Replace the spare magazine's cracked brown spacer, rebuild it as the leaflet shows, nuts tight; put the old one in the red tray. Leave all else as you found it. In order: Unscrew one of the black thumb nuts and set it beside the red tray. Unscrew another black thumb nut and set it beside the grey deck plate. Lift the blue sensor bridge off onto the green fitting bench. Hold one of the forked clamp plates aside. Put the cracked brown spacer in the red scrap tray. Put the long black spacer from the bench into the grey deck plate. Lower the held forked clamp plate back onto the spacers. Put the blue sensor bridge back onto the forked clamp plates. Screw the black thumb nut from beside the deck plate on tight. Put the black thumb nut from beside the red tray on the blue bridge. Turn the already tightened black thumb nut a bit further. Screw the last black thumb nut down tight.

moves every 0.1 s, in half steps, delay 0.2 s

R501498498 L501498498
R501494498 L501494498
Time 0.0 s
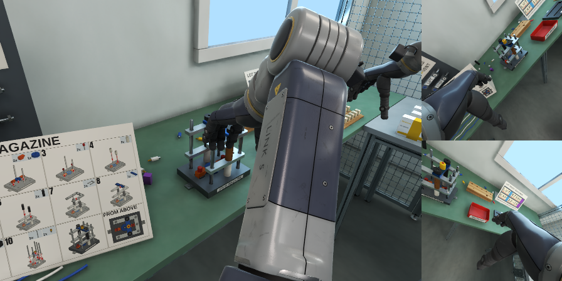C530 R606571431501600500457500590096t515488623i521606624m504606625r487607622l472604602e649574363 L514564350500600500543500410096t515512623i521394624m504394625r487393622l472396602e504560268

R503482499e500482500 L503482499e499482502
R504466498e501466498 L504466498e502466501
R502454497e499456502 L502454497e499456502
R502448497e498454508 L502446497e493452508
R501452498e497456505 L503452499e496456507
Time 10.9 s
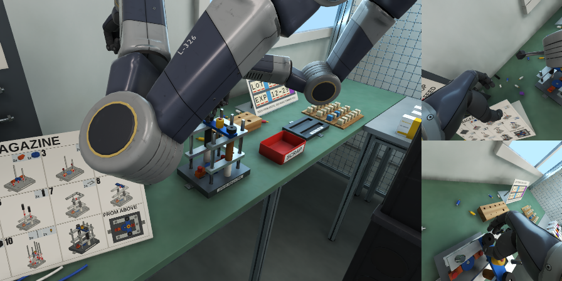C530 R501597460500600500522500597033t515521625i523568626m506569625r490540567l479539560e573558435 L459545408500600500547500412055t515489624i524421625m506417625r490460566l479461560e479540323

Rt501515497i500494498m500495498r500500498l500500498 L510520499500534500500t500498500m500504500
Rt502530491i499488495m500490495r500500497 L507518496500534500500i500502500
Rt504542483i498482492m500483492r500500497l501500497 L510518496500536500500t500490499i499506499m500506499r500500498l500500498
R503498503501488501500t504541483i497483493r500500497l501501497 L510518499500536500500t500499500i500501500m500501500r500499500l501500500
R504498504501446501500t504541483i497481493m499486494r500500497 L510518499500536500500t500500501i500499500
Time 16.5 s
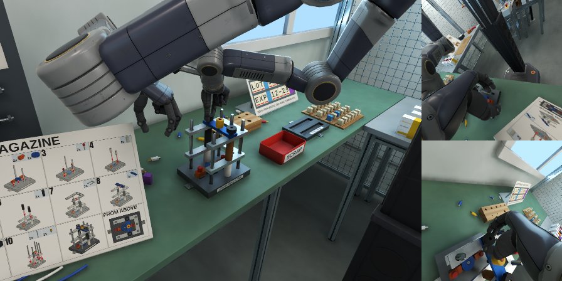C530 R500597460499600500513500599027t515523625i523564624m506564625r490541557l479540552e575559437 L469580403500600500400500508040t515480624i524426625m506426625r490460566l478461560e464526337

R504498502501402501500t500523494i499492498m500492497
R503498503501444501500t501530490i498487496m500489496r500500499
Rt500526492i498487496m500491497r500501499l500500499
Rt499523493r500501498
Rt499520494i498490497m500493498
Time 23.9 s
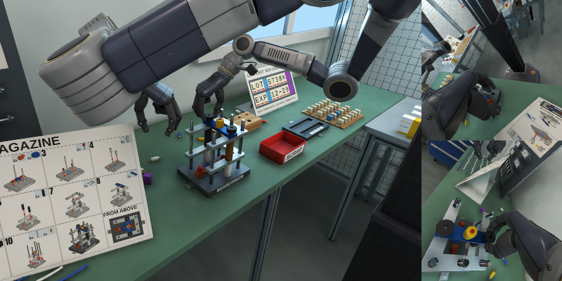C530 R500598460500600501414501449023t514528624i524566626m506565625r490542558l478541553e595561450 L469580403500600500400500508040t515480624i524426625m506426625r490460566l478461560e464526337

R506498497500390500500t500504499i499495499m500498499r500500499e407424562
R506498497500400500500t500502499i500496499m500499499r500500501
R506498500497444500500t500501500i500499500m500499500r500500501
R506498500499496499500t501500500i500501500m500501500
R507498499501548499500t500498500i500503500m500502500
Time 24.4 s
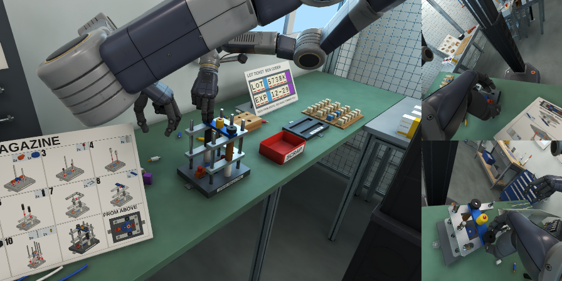C530 R500597460500600500492500400024t513527624i524567626m506565625r490543557l478541552e574543468 L469580403500600500400500508040t515480624i524426625m506426625r490460566l478461560e464526337

R507498499501588499500t501497500i500504500m500503500
R506498500500606500500t501496500i500505500m500505500l500500501
R503498500500608500500t501496500m500505500r500498503l501499504
R501498499499608499500t501497500r500499504l500499503
R500498497499608499500r500500504l500500503
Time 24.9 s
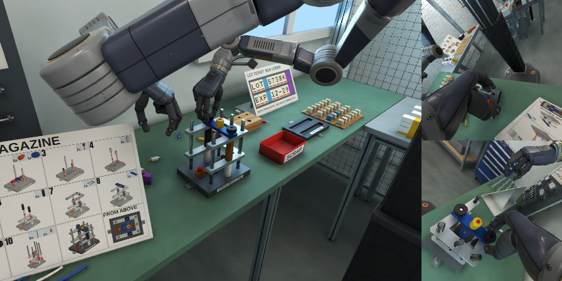C530 R501598460500600500432500426033t514523624i524572626m506571625r490543558l478541552e587553461 L469580404500600500400500508040t515480624i524426625m506426625r490460566l478461560e464526337

R500500497500608500500r500500504l500499504
R500500497501606499500m500499500r500500502
R500500497501602499500r500500502l501499503e505514437
R501500499501598499500r500500502e489508448
R504504499500598497500e475502469
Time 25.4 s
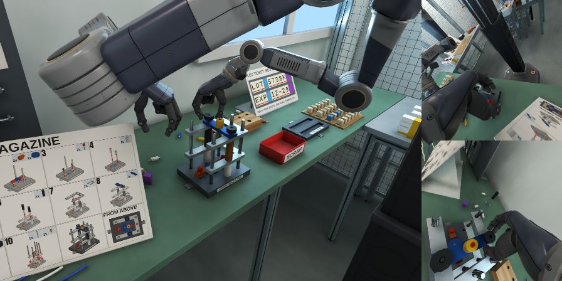C530 R500597460500600499402500520037t514521624i524573626m506573625r490542563l478540558e600564439 L469580403500600500400500508040t515480624i524426625m506426625r490460566l478461560e464526337

R501502499500602497500r500499501e455496486
R500502497500604497500r500499501
R502500496502606496500t501502500i500495499m500498500r500499501
R501500499502608496500t501504500i500493499m500495500
R500498497500606497500
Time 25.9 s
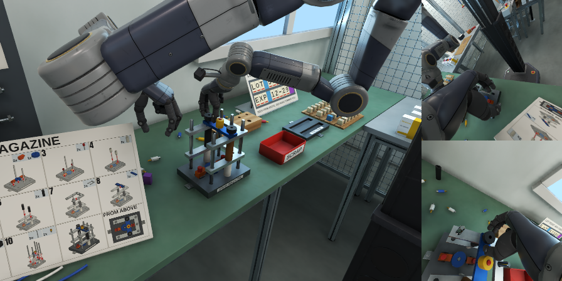C530 R501598460499600498461501592037t514521624i524573626m506572625r490541565l479539559e591564432 L469580403500600500400500508040t515480624i524426625m506426625r490460566l478461560e464526337

R500498494500572497500t500502500i499500500m500499500
Rt502514497i499496499m500496498r500500499l500500499
R503498497500504497500t504528492i498489497m500490496r500500497l500500497
Rt506540483i498482493m499483492
R504496502500498500500t505536484i498484494m499487494r500500497
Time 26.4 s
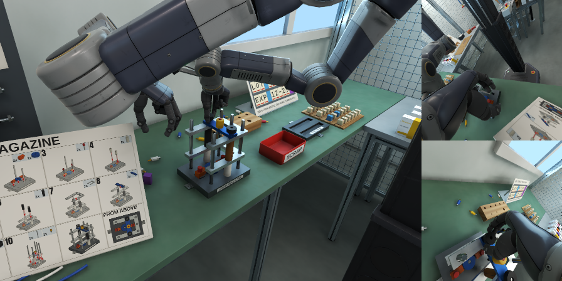C530 R500598459499600500523501597027t514525624i523566625m506567624r490540565l479539559e573558433 L469580403500600500400500508040t515480624i524426625m506426625r490460566l478461560e464526337

R503498503500462500500t505535486i498483495m499486495r500500497l501501498
R503498503500418500500t504531488i498484495m500489496l501501498
R503496503500396500500t504528490i498487496m500491497r500500497l501501498
R503498500500390500500t503522493i498491497m500494498r500500497l500500498
R503498500501392501500t501515496i499494498m500497499l500500498
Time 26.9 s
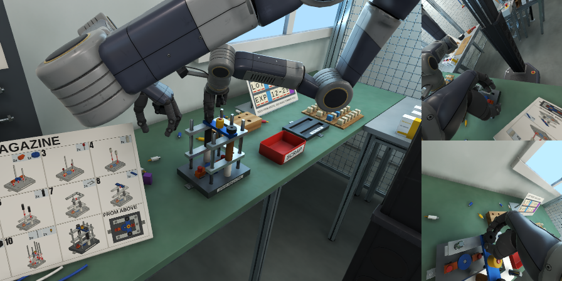C530 R501598459500600499484501599022t514527624i524564625m506563624r490540561l479540555e581561433 L469580403500600500400500508040t515480624i524426625m506426625r490460566l478461560e464526337

R501496499501396501500t500510498i499495499m501500500r500501497l500500498e554508497
R501496499501398501500t498507498i500496499m500501500l500501498e534502517
R501496499500398503500t498504499i499497499m500501500e519498536
R501496499500396503500t498503499i500497499r499501500l500500501e505490560
R501496499500392503500t499506499i499494499m500498500r499501501
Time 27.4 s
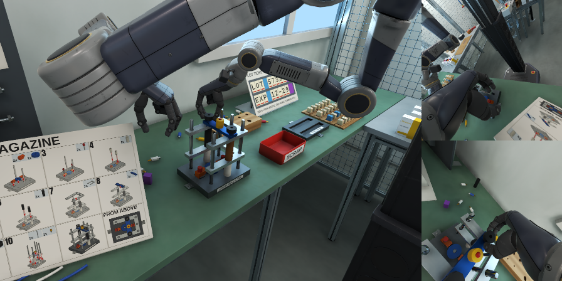C530 R501598460501600499413501549024t516527624i524566625m506565624r490541557l479541552e598565433 L469580403500600500400500508040t515480624i524426625m506426625r490460566l478461560e464526337

R501496499500390503500t500512497i499491498m500495499
R503498497500388503500t501519495i498487497m500491497r500501500
R503498497499388501500t501518495m500492497r500501499l500501499
R503496497499388501500t501515496i499488497e428436594
R504496496499388501500t501512497i499491498m500495498r500501498
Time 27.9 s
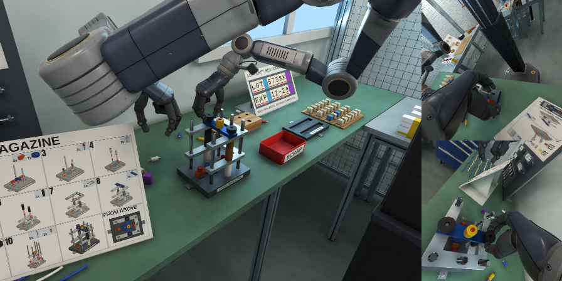C530 R500598460500600500417500444022t514528624i524567625m506565625r490542558l478541553e594560452 L469580403500600500400500508040t515480624i524426625m506426625r490460566l478461560e464526337

R506498497499388501500t501509498i499493498m500496499l500500499
R504496499499410501500t501505499i499496499m500498499r500500499
Rt500501500i500499500m500499500r500500501l500500501
R507496499500512500500t500499500i500501500m500501500l500500501
R507498499500564500500t500498500i500503500m500503500r500500501e560538492
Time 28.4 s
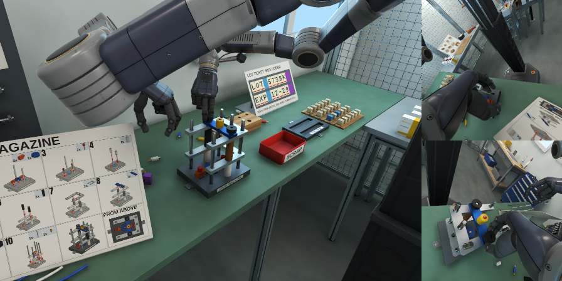C530 R500597460500600500493500400024t514527624i524567626m506565625r490543556l478542551e573542468 L469580403500600500400500508040t515480624i524426625m506426625r490460566l478461560e464526337

R506498500499596499500t501497500i500504500m500504500
R506498500499608499500t502496500i500505500m500505500r500499501l501500501
R503498500500610500500m500504500r500498503l501498503
R500498500500608500500m500503500r500499503l501498505
R499498499501606499500t501499500m500501500r500497504
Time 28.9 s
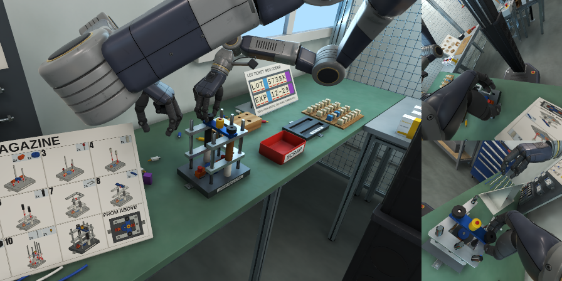C530 R501597460500600499428500430033t514523624i524572626m506571625r490542558l478542553e588553462 L469580404500600500400500508040t515480624i524426625m506426625r490460566l478461560e464526337

R500500497501604499500r500498504l500500503
R501500499500604500500
R501500499500602500500r500500502l500500502e501514438
R503500500500602497500r500500502l501499502e481508452
R504502499500602497500l501500501e467502473
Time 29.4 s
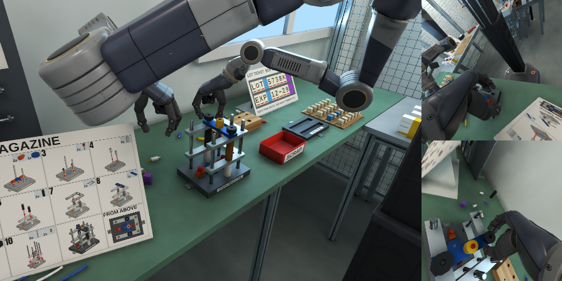C530 R500597460500600499403500524036t515522624i524573626m506573625r490539563l478540558e600564440 L469580403500600500400500508040t515480624i524426625m506426625r490460566l478461560e464526337

R503502497503602497500r500501501l501499501
R500502497502606496500r500501501
R500500500500608497500t500504500i500494499m500495500
R500498500500608497500
R502498496500598497500t500504500i500494500m500495500
